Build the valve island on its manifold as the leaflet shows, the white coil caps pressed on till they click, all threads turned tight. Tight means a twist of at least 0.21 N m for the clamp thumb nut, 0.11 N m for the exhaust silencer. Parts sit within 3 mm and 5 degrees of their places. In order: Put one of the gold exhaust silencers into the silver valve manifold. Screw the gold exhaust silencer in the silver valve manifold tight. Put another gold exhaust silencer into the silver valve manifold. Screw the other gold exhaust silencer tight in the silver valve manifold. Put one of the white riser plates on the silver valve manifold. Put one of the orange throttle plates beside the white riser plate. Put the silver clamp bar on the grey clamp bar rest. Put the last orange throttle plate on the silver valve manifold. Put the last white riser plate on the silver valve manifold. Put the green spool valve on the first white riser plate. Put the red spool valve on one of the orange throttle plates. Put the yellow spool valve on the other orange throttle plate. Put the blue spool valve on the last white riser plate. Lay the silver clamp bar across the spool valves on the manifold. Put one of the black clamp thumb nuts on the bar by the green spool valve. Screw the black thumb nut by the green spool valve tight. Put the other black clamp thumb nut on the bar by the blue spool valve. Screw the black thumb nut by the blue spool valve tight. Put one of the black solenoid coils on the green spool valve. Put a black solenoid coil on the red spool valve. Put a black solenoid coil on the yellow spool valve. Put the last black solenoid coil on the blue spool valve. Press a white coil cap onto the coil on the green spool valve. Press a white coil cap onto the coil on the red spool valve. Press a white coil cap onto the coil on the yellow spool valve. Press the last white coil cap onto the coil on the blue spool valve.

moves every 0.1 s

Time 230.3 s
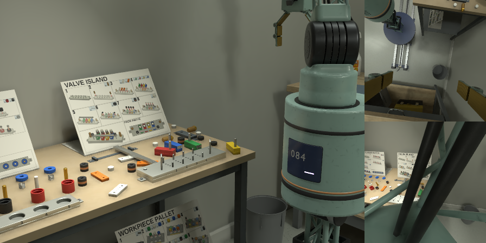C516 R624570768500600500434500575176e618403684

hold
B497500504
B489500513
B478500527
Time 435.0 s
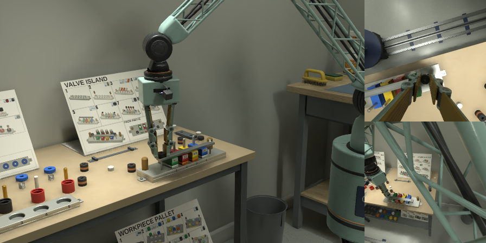C516 R480630612500600501402501478026e573476631

R499500500500541501500
R499500500500542501500
R499500500500542501500
R499500500500541501500
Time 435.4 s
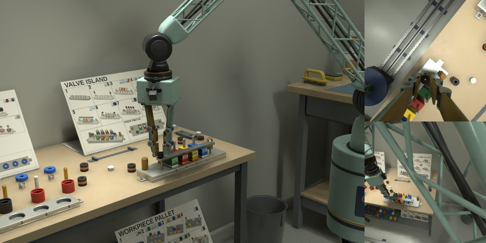C516 R480630612501600501405500532026e573476631

R499500500500541501500
R499500500500541501500
R499500500500542501500
R499500500501542501500
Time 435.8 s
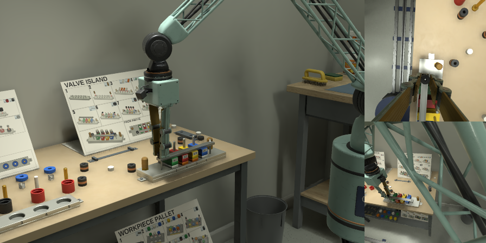C516 R480630612501600500447500585026e573476631

R499500500501542501500
R499500500501541501500
R499500500500541501500
R499500500500542501500
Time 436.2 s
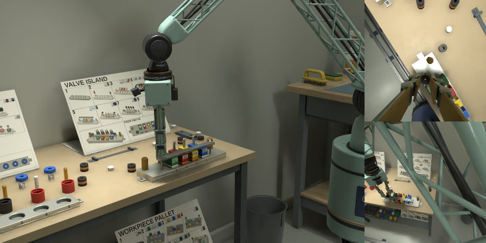C516 R480630612501600500506500600026e573476631

R499500500501542501500
R499500500501542501500
R499500500500541501500
R499500500500541501500
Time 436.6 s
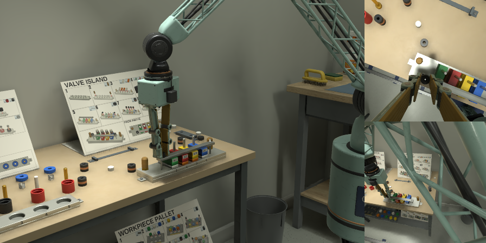C516 R480631612500600501563499578026e573476631

R499500500500542501500
R499500500500542501500
R499500500500541500500
R499500500500541501500
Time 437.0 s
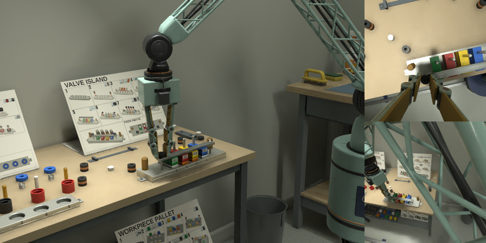C516 R480631611500600501594499534026e573476631

R499500500500542501500
R499500500500542501500
R499500500500541501500
R499500500500541501500
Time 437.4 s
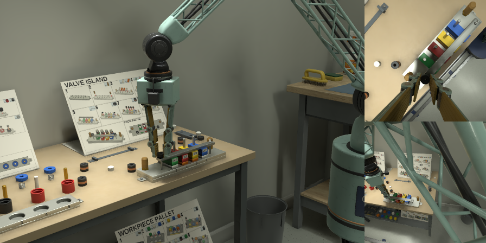C516 R480631611501600500594500467026e573476631

R499500500500542501500
R499500500500542501500
R500500500501542501500
R500500500501535501500
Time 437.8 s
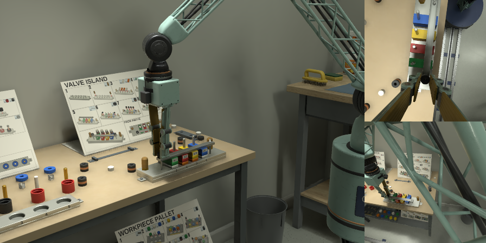C516 R480631612501600500557500418026e573476631

R500500500500519501500
hold
hold
R499500500501500500511
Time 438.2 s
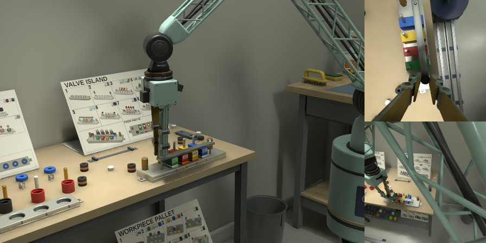C516 R480631612500600500543500410026e573476631

hold
R499500500500500500500
hold
R501500500500499500500
